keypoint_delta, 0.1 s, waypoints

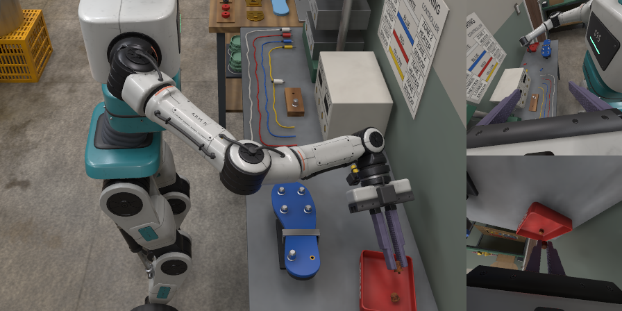R 341 884 614, 20 59 -78, 97 0 25, 14. L 24 594 1314, 24 66 -72, -97 11 -22, 128. Base. Camera 956, 0 69 73, 100 0 0

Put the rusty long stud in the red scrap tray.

R500499500513502504487502497 L500500499 B501500500
